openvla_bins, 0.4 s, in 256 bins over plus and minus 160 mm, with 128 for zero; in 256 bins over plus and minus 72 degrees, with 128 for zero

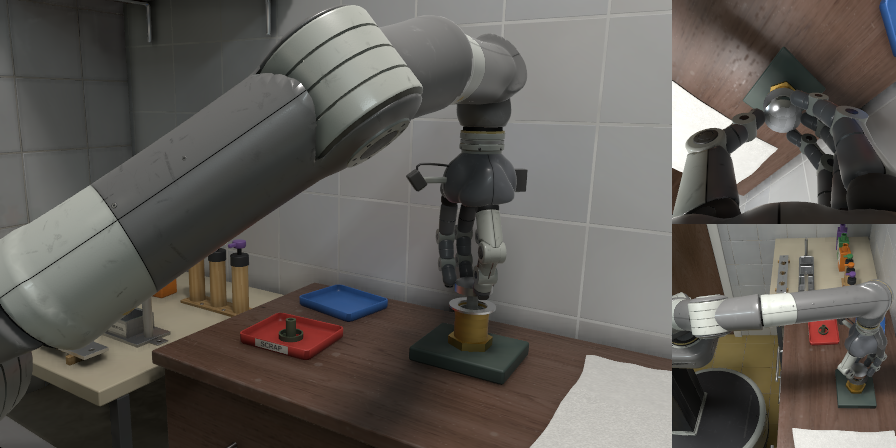R 197 72 839, -1 98 21, -8 -21 98, 48, tips 0 -38 175, 30 16 178, 0 33 178, -30 15 178. Base. Camera 369, 1 -98 -20

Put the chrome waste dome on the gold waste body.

128 128 128 127 203 143 56 128 128 128 128 127 128 128 128 128 128 128 128 128 128 128
